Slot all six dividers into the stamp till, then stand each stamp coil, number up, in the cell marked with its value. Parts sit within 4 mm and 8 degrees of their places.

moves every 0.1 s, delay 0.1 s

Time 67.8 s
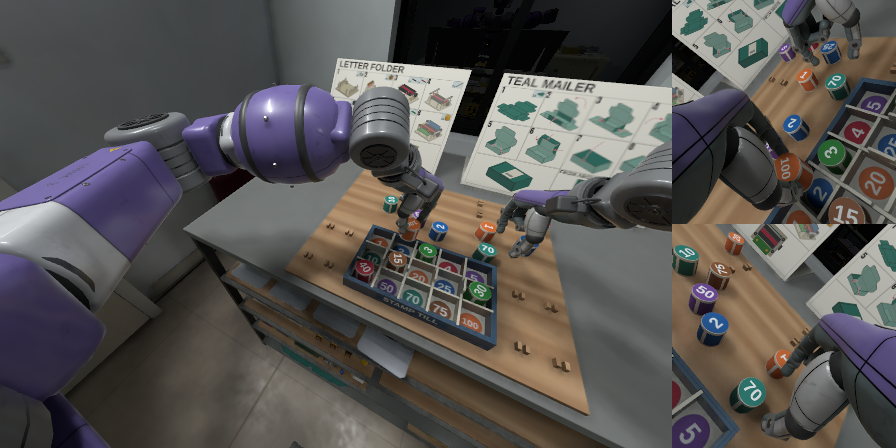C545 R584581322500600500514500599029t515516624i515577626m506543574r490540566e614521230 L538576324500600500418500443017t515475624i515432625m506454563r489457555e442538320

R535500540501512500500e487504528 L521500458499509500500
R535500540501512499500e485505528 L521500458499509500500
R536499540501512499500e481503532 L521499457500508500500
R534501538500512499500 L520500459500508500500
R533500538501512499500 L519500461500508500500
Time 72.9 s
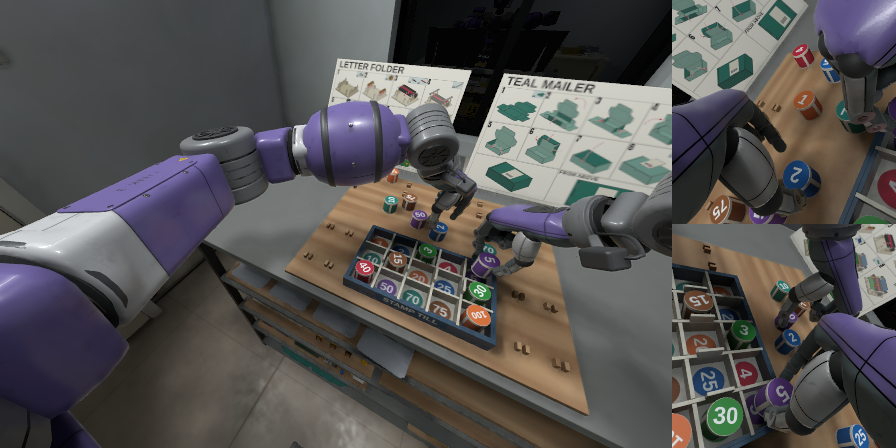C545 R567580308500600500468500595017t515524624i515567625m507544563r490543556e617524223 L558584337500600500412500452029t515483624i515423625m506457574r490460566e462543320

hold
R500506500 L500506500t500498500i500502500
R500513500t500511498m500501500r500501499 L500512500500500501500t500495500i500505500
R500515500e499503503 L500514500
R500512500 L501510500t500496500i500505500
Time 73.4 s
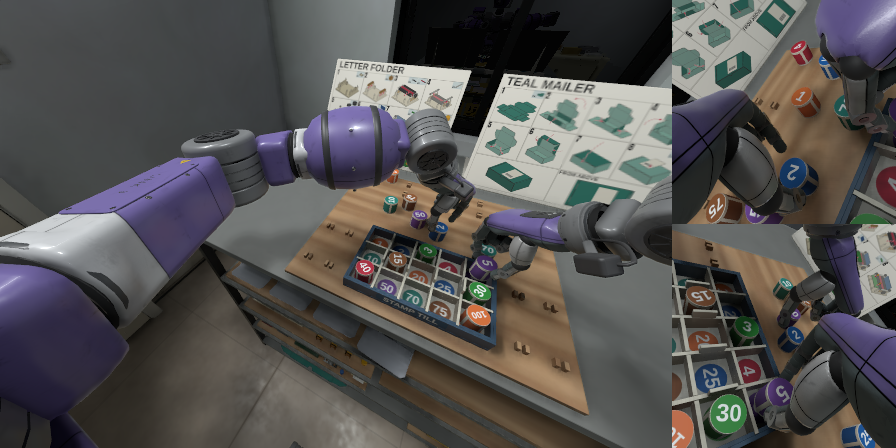C545 R567583308500600500468500595017t515523624i515567625m507545563r490543556e617526223 L558587337500600500412500452026t515482624i515424625m506457574r490460566e462544320

R500508500 L500506500t500497500i500505500
R500505500 Lt500497500i500505500
L500500500t500497500i500505500
Lt500496500i500503500
Lt500497499i500504499
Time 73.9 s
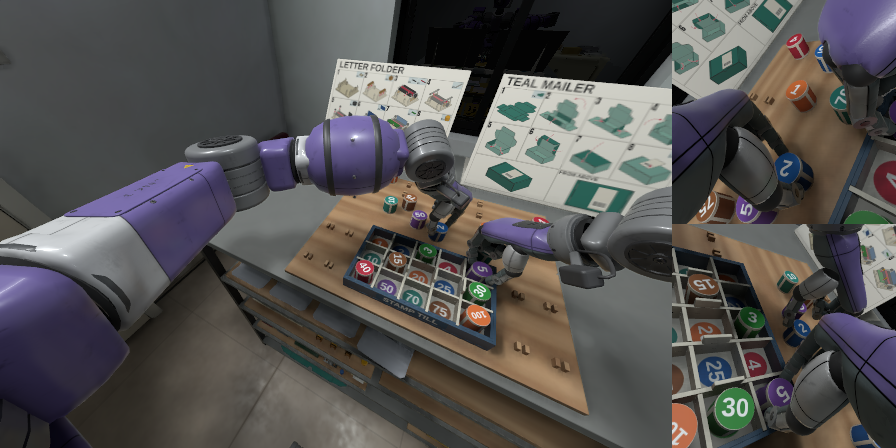C545 R567587308500600500468500595018t515523624i515567625m507545563r490544555e617527224 L558590337500600500412500452018t515477624i515431626m506457574r490460566e462545319

Lt501493499i501508498m500500498r500500498
Rt500509498i501492498 L500499500t501490498i502512497m500500497r500500497
Rt500503500i500497500 L500493500t501489498m500500497
Rt500499500i500501500 L500486500t501488497i501511497m500500497r500500497
Rt500498500i500501500 L499478499m500500497r500500497e500487502
R500499500t500498500i500502500 L497474498499501500500m500500497e498483503
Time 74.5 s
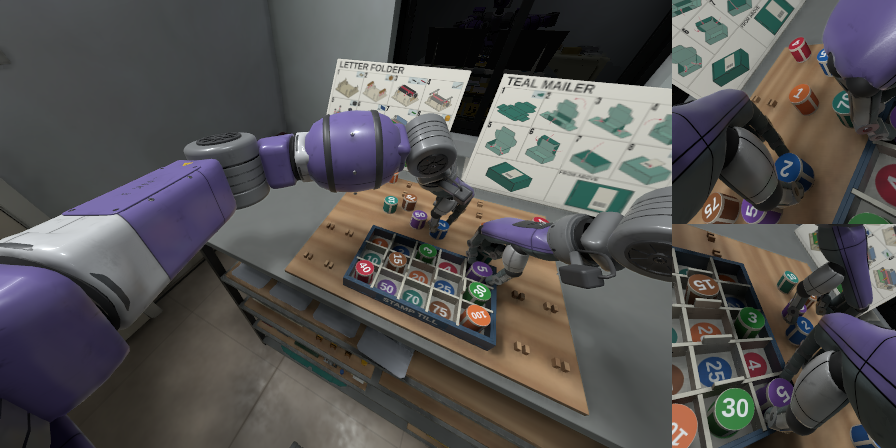C545 R567587308500600500468500595019t514523625i515568625m507545563r490544555e617527224 L558587337500600500412500452017t515476624i516433625m506456570r490460563e462544320

R500493500t500498500i500502500 L491477495499503500500m500500497r500500497
R500486500t500495500i500506500m500499502r500499502 L482484491500505500500
R502484503500499499500i500507500m500499505r500498505 L472490485500506500500m500500497r500499497
R506488508500497500500t501497500m500498507r500497506 L465497481500506500500
R514493519500493500500m500499507r500498507 L464501480500506500500
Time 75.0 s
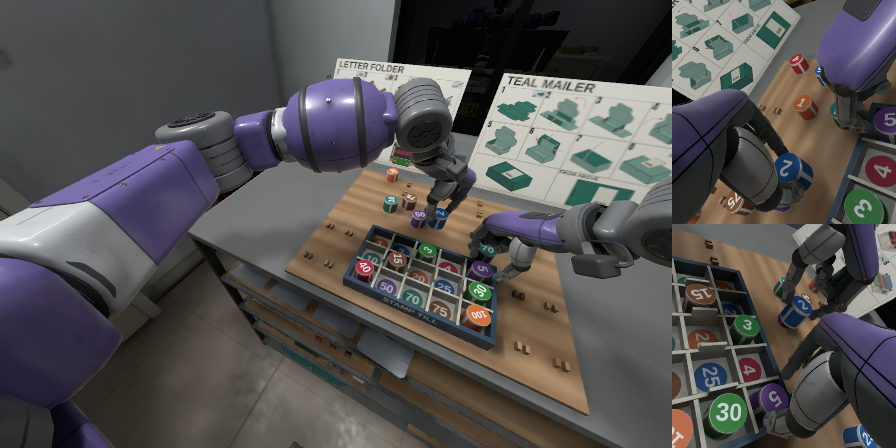C545 R568582309500600500467500595027t514518624i515574625m507544565r490542557e617525224 L551576333500600500409500458017t515476624i515432625m506456566r490459558e454538321

R522498529500490500500m500500506r500499505 L466501481499507500500m500499498r500499499
R521502528500491500500r500500504e494504518 L475503487499506500500
R515504520500492500500e495504514 L485507492499504501500
R509507511e497504508 L493510495
R504509504e499505503 L498510498
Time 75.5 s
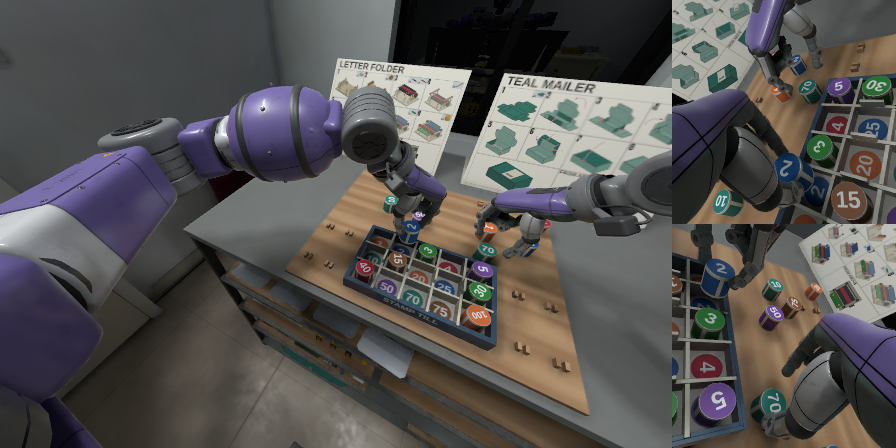C545 R576581321500600500454500589029t515517624i515577625m507544574r490540565e614526231 L536577325500600500405500468017t515476624i515432625m506455563r490458556e439540319

R501507500e500501500 L500506500
hold
hold
hold
R499506500500499500500t500503500i500497500 L501507500
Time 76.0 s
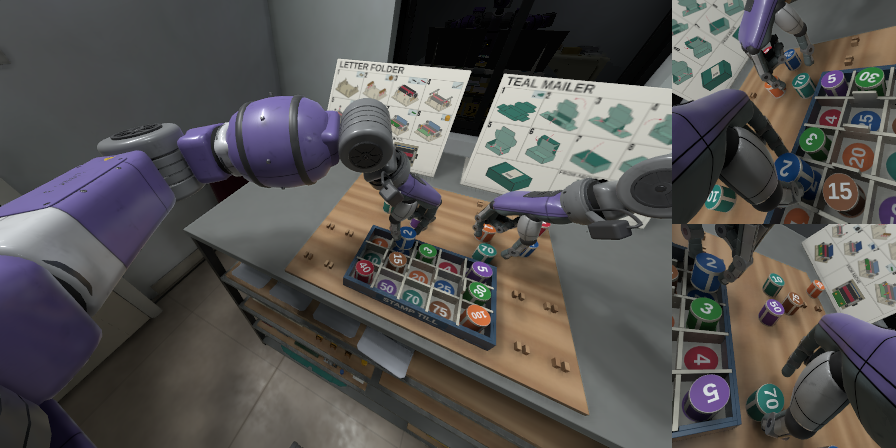C545 R577584322500600500453500588029t515516624i515577625m507544574r490540566e614527232 L535580324499600499405499468017t515476624i515432625m506455563r490458556e438541318

R499512500t500505500i500495500 L500513501
R500513500t500505500i500495500 L500515501
R500510500t500505500i500495500 L500513500
Rt500504500i500495500 L500509500
R500502500t500504500i500495500 L500505500
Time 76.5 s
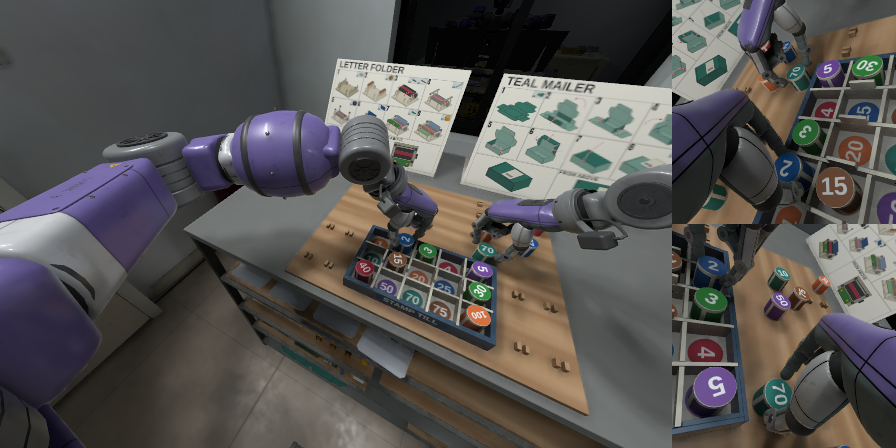C545 R577589322500600500452500588020t515522625i515571625m507544574r490540566e614530232 L536587324499600499405499468017t515476624i515432625m506455563r490458556e438545318

Rt500505500i500497500 L500503500
Rt500504499i501496499 Lt500489498r500499499
Rt500508498i501492498m500500498r500500498
Rt501511497i502488497m500500497r500500497
Rm500500497 Lt500491498i501509498
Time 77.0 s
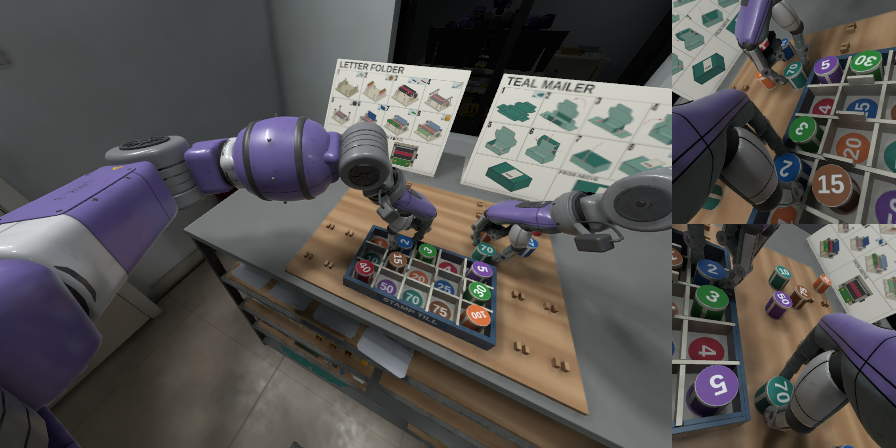C545 R577590322500600500452500588017t515524624i515569625m507544573r490540565e614530232 L536588325499600499405499468017t515476624i515432625m506455563r490457556e438545318

Rt501511497i502488497m500500497r500500497 Lt500497500i500503500
R500499500m500500497r500500497 L500501500t500501500i500499500
R500495500t501511498m500500497 Li500499500
R500489500m500500497r500501497 L500500500t500502500i500498500
R500482500 L499492500t500502500i500498500
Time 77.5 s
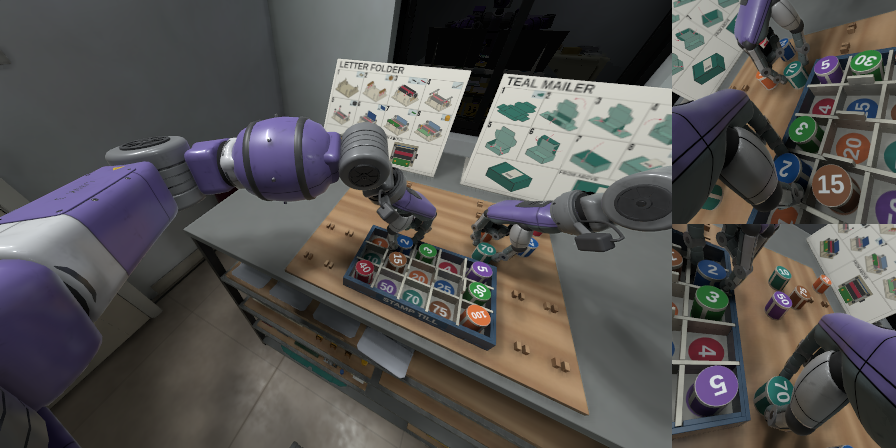C545 R577589322500600500452500588017t515525624i516568625m507544568r490541560e614529232 L536588325499600499405499468020t515477624i515431625m506455563r490457555e438545318

R499478500m500500497r500501497 L500485500t500506500i500493500m500500502r500501502
R496478498 L500484503500499499500m500501506r500501505e500488502
R492480495 L501486508501496499500m500502507r500501505e501489502
R485486491m500501498r500501499 L502492520500490500500m500501507r500501505
R478493488e500491498 L504497533500486500500m500500505r500501505
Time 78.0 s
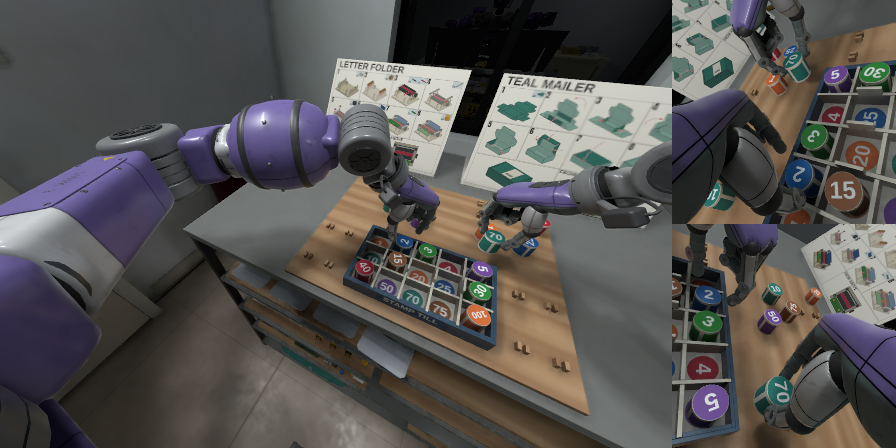C545 R575578320500600500452500588017t515524624i516568625m507544564r490542557e614525231 L536581326500600500406500465028t514483624i515424625m506457568r490458560e438541318

R472498485e500490498 L505500544500484500500r500501505
R468499482 L505500551500483500500m500499502r500501503
R467500481 L506500552501484500500
R466501481 L506500553501484500500
R466500482 L506500554501483500500
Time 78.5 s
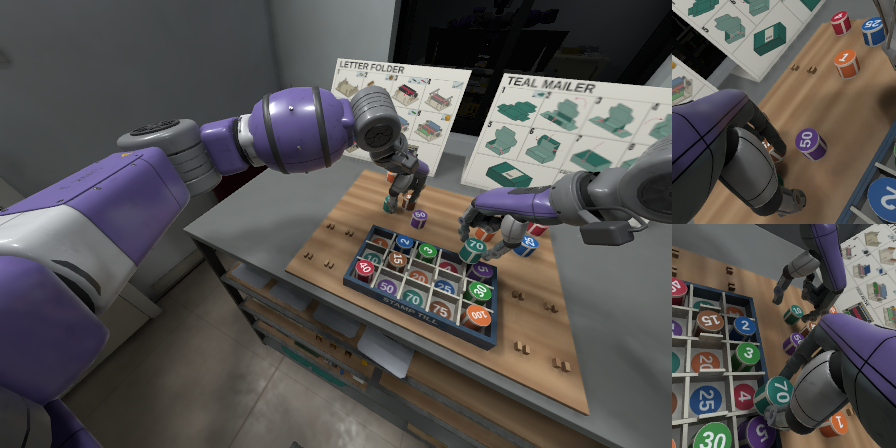C545 R560576312500600500452500588017t515524624i516568625m507545563r490543556e614521230 L538581350500600499420499440029t514484624i515423625m506456574r490460566e445540320

R466500481 L506499555501483500500
R467500481 L506499554501483500500e532493500
R468500482 L506500553501483500500e537492498
R473500485 L506499550502484499500e541492497
R479501489 L506500546502485500500
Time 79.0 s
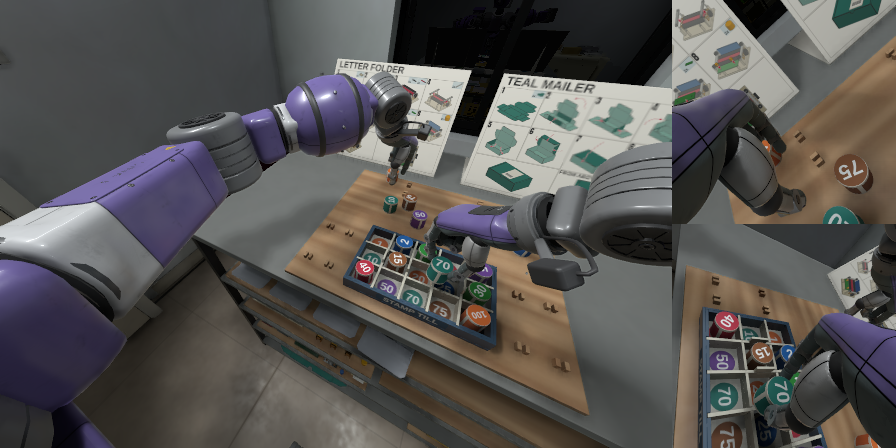C545 R542576302500600500452500588017t515524624i516568625m507545563r490543556e612520233 L540581378500600499442499418029t514484624i515423625m506456574r490460566e462538320

R486503492 L505501537502486500500
R492507495e498501505 L504503525501488500500
R496509498e499501503 L502505515501492500500
R498509499 L501508506
R499506500 L500509502
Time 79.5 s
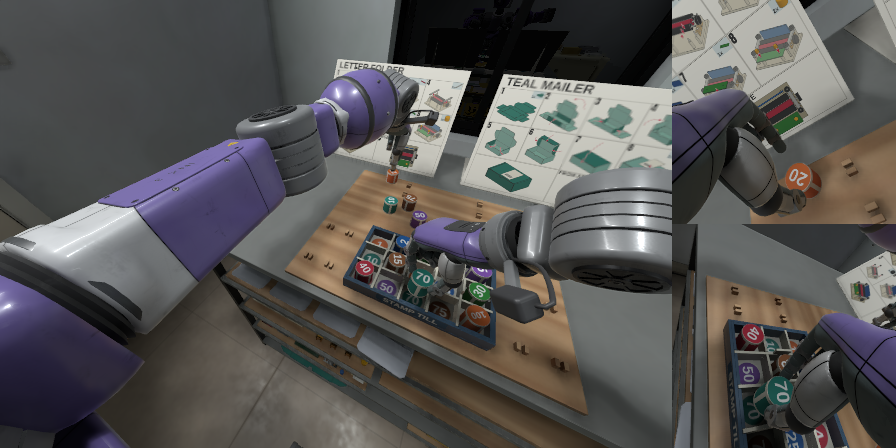C545 R535579298500600500452500588017t515524624i516568625m507545563r490543556e611520237 L542582395500600499463499407029t514484624i515423625m506456574r490460566e485534315

hold
hold
hold
hold
R501507499 L499506499t500496500i500504500
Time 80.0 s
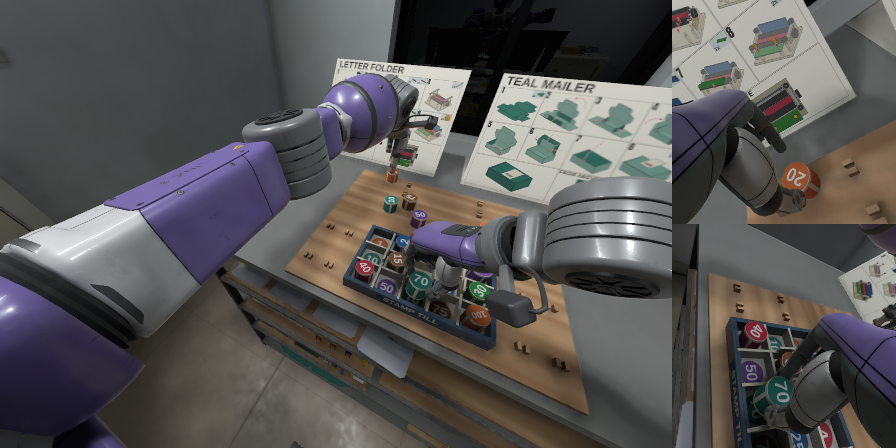C545 R535580298500600500452500588017t515524624i516568625m507545563r490543556e610520237 L542584396500600500463500407029t514484624i515423625m506456574r490460566e486535315

R502513499t502512497 L498512499500499500500t500495500i500505500
R501515499 L499514499i500505500
R500512500 L500511500t500496500i500505500
R500509500 L500506500t500496500i500505500
R500505500 Li500505500
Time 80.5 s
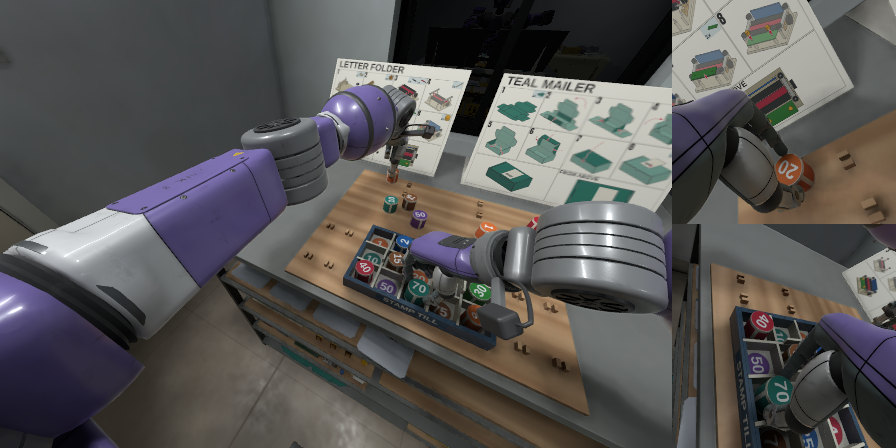C545 R536586297500600500452500588017t516525624i515568625m507545563r490543556e611524237 L542589395500600500464500407022t515479624i515429625m506456574r490460566e485538315

R500502500 Lt500496500i500503500
Lt501497499i501504499
Lt501493499i501509498m500500498r500500498
Lt501489498i502512497m500500497r500500497
Rt500508498i500491498 L500499500m500500497
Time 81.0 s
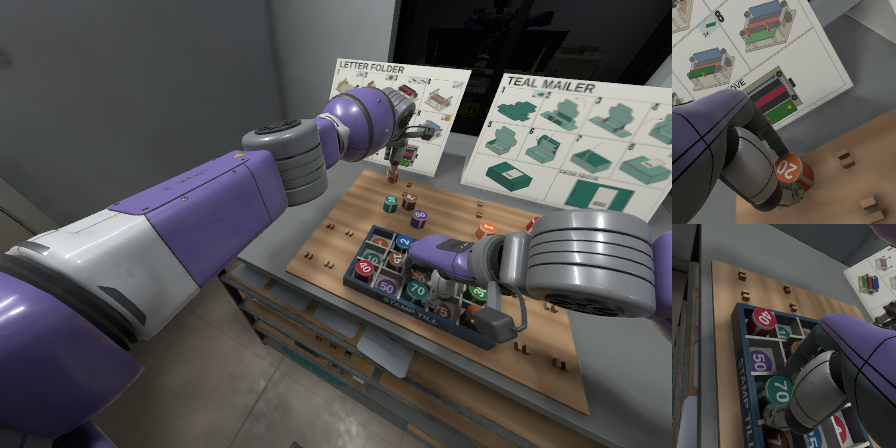C545 R536587297500600500452500588017t517525624i515568625m507545563r490543556e611525237 L542589395500600500464500407018t515477624i515432625m507456573r490460564e485538315

Rt500503500i500497500 L500492500t501488497i502512497m500500497r500500497
Rt500499500i500501500 L500484500i501512497m500500497r500500497
Rt500499500i501501500 L500476498500501500500m500500497
R500499500t500498500i501501500 L500472495500502500500m500500497r500500497
R500493500t500497500i500502500 L500477485500505500500
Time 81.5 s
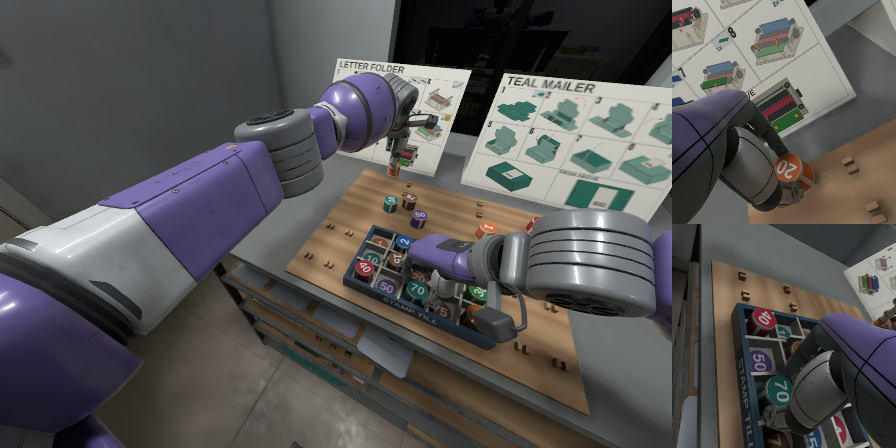C545 R536587297500600500452500588019t516523624i515570626m507545563r490543556e611525237 L542581395500600500463500407017t515476624i515432625m507456568r490460560e483536316

R500486500t500494500i500505500m500499502r500499501 L500487473500509500500m500500497r500499497
R502485501i500506500m500499505r500499505 L498495461499510500500e457503511
R508487504500499500500t499496500m500498507r500498506 L498499453499510500500m500500497e457502507
R520492509500498500500t499498500i500502500m499499507r500498506 L499501448499511500500m500499498r500499499
R532497514500497500500m499500506r500499505 L499502447499511500500
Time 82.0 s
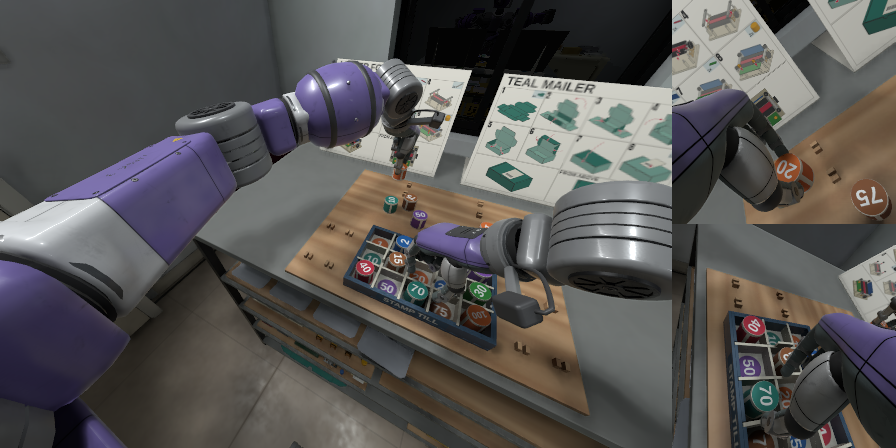C545 R538581299500600500451500587028t516517624i515577626m507543569r490541561e612522236 L542576377500600501449501414017t515476624i515432625m507456564r490459557e464535320

R542500518499497500500e508500483 L499501448499511500500
R547501520500497500500e507501485 L499501450499511500500
R550500522500497500500m500500501r500500501e505502489 L499501449499511501500
R549500521500497500500 L499501449499511501500
R549500522500496499500 L499500449499511500500
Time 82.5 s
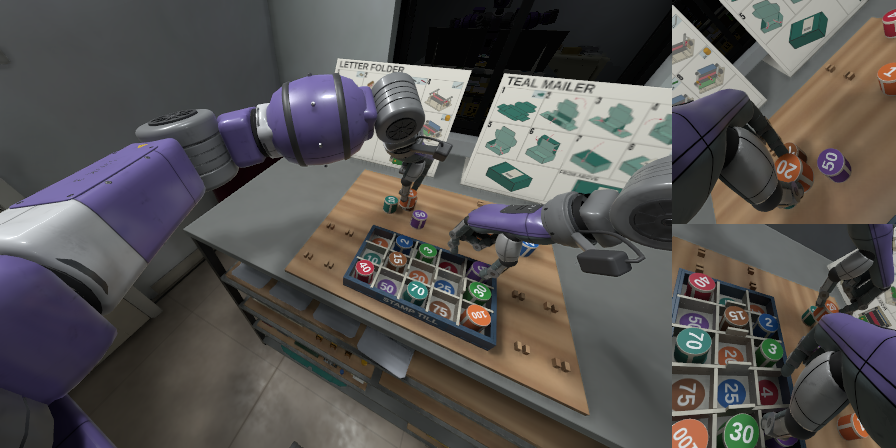C545 R564581310499600500446500584029t515517624i515577626m506543574r490540566e615523227 L541576346500600502431501427018t515476624i515432625m507455563r490458556e450538321

R550501522500496499500 L499501448498511500500e492501499
R549500521500497500500 L499501449498511501500e495499500
R550500522501497500500 L499501448499511500500e498499500
R547500521501496499500 L499501451499511500500
R545500520500497499500 L499501455499511500500
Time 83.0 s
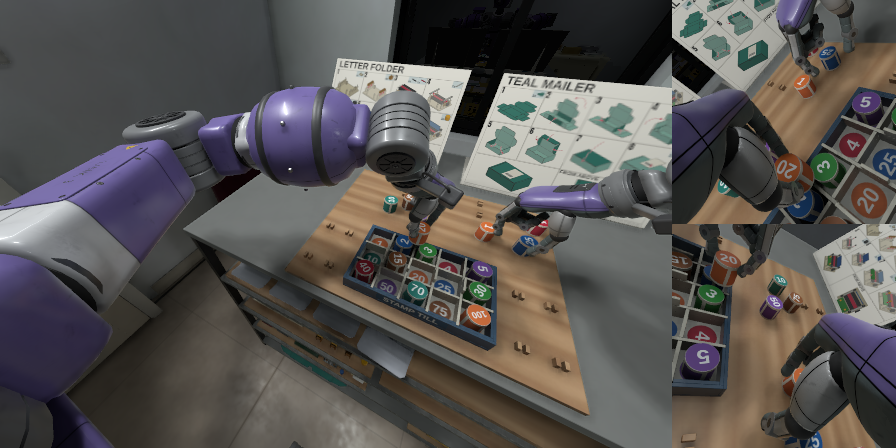C545 R588581321499600500441500581029t515517624i515577626m506543574r490540566e615527230 L541576321501600501419501441018t515476624i515432625m507455563r490458556e447538320

R534502515500497499500 L499503467499509501500
R522504510 L500505479499507500500
R511507505 L500509489499504500500
R504508501 L500511496500502500500
R501506500 L500507499
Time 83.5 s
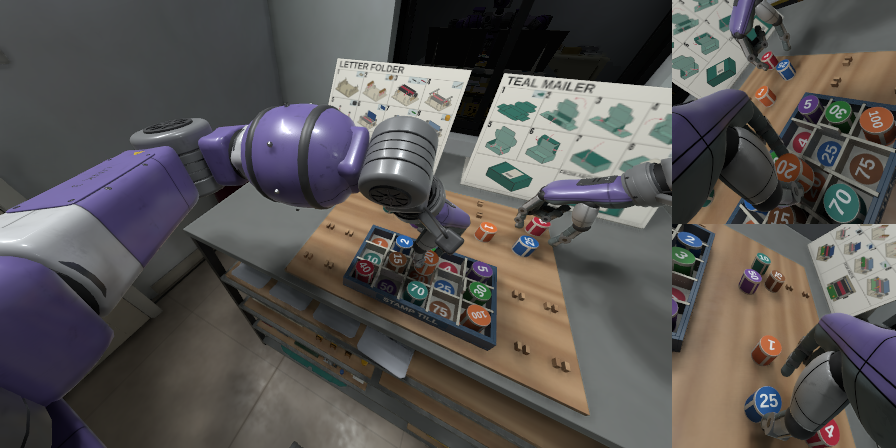C545 R602583327500600500438500578029t515517624i515577626m506543574r490540566e611531238 L541579308500600500412500452018t515476624i515432625m507455563r490458556e448540320

R500503500
hold
Lt500488498r500499499
R500501500t500503500i500497500 L500501500
R499506500500499500500t500505500i500495500 L500507501
R499511500i500495500 L500513501
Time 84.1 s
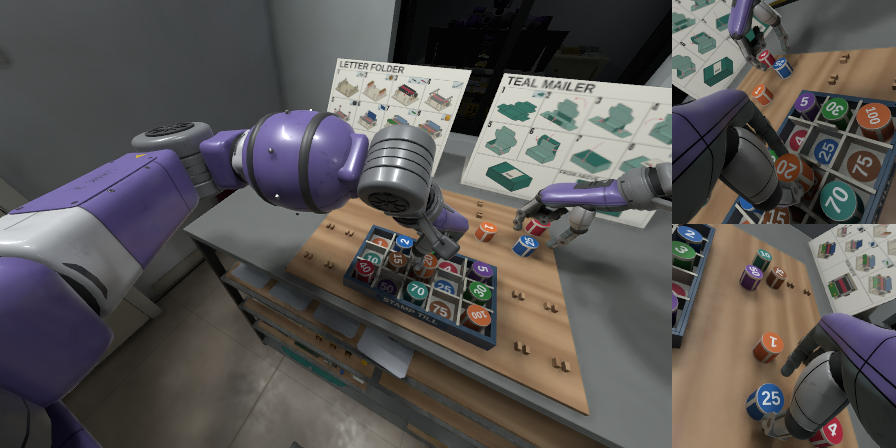C545 R602584327500600500438500579028t515517624i515576626m506543574r490540566e611532238 L541581308500600500412500453018t515476624i515432625m507455563r490457555e448541320

R499512500t500504500i500495500 L500514501
R500510500t499504500i499495500e500501500 L500512500
R500506500i499494500 L500509500e498501500
R500501500t500504500i500494500 L500505500e499498500
Rt500502500i500497499
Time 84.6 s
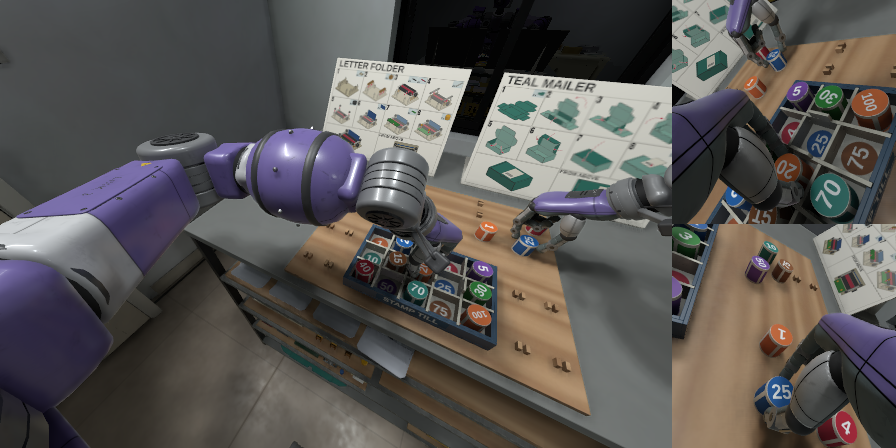C545 R601589327500600500437500578018t515523624i515569626m506543574r490540566e611533238 L541587308500600500412500453018t515476624i515432625m507455563r490457555e447544319

Rt501506499i501493498m500500499r500500499
Rt501511497i501489497m500500497r500500497
Rt501512497
R500499500t501513497i502488497m500500497r500500497 Lt500491498i501509498
R500494500m500500497r500500497 Lt500497499i500503499
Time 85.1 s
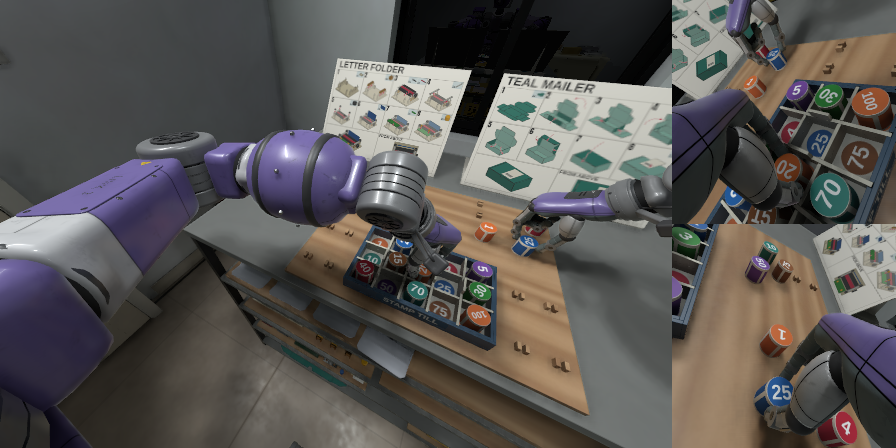C545 R601589327500600500437500578017t515524624i515568625m506543571r490540563e611533238 L541587309500600500412500453018t514476624i515432625m507455563r490457555e447544319

R500488500m500500497 Lt500501500i500499500
R500481500m500500497r500500497 Lt500501500i500499500
R499476499500501500500 L500500500t500502500i500499500
R494477497500504500500m500500497r500501497 L500494500t500503500i500498500
R488480495500507500500 L500487500t500506500i500494500m500501502r500501502
